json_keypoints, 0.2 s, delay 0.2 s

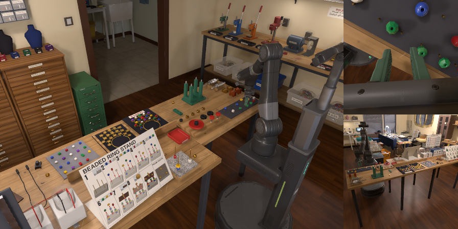R 380 -247 66, 0 1 -100, 58 -81 -1, 28. Base. Camera -469 1263 1065, 61 -55 -56, -66 -75 1
{"arm": {"points": [380.7, -248.5, 186.1, 366.6, -227.7, 66.3, 394.4, -266.8, 65.8]}, "base": [0.0, 0.0, 0.000]}

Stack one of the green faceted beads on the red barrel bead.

{"arm": {"points": [388.7, -290.8, 178.6, 374.4, -271.5, 58.6, 402.7, -310.2, 58.6]}}
